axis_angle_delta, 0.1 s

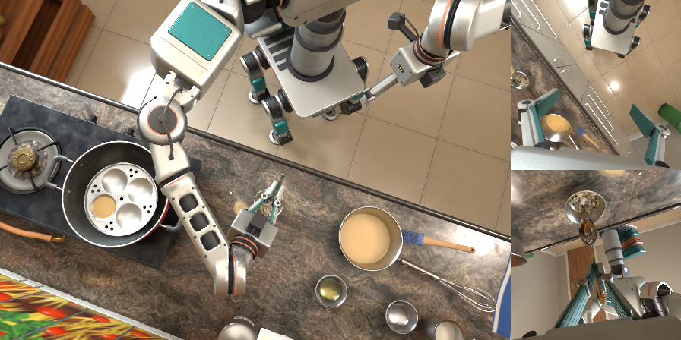R 495 -402 164, -49 68 -54, -81 -59 0, 8. L 414 -65 290, 0 0 -100, 0 100 0, 144. Camera 588 -495 1068, -18 7 -98, 43 90 -1

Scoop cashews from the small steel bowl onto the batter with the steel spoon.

right position: -0.1 0.2 -1.3; rotation: 0.94 0.33 0.00 0.7; gripper: 0.6
left position: 0.0 0.0 0.0
